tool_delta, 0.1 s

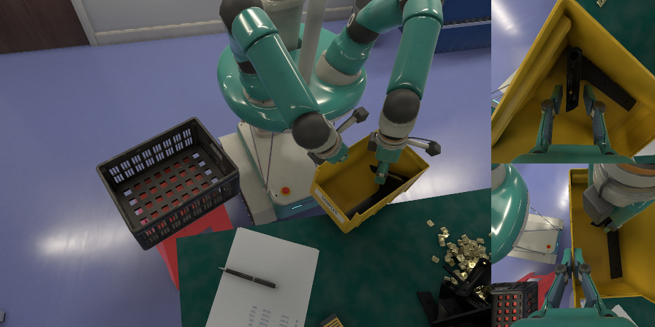R 235 712 493, 47 82 32, 56 0 -83, 2. L 352 771 481, 13 99 -7, -36 -1 -93, 36. Camera 1609, 0 84 55, 100 0 0

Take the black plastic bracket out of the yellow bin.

R501500499499501499498 L499500499500500500464
